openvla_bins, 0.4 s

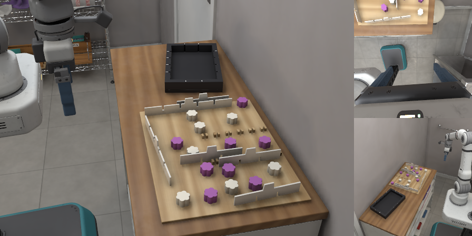R -212 -50 793, 1 82 57, 26 55 -79, 110. Base. Camera 723, -1 -82 -57

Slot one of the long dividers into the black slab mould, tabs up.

129 128 128 128 128 128 255 166 129 115
